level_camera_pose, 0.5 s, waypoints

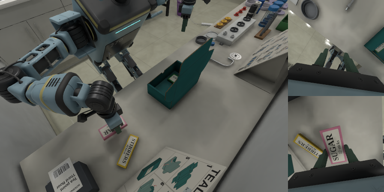R -147 534 238, -1 100 0, -57 0 82, 51. L 211 423 787, 0 100 1, -34 1 -94, 51. Base. Camera 595, -4 81 58, 100 5 0
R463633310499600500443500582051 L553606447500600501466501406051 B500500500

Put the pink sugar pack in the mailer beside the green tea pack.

R464625310499600500433500574040
